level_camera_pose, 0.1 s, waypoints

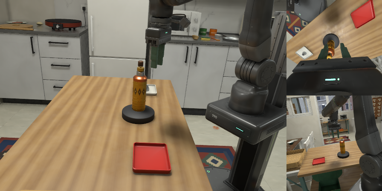R 60 203 773, 0 100 0, -45 0 -89, 40. Camera 452, 2 39 92, 100 -6 0
R515551443500600500455500411040

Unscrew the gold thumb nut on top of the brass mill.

R506551454500600500445500417040
